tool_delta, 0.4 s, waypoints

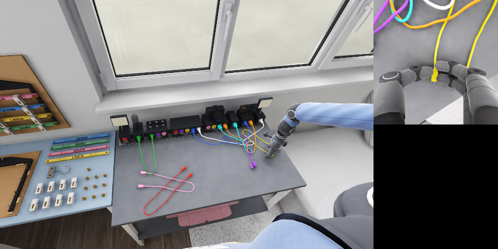R 549 958 623, 1 100 0, 59 0 81, 4, tips 0 -17 159, 15 7 160, -15 12 160. Base. Head -16 49. Camera 962, 2 75 66, 100 -3 0

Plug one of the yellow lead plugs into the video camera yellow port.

R500500477500500500496t500520487i500485490m500483491 B500500500
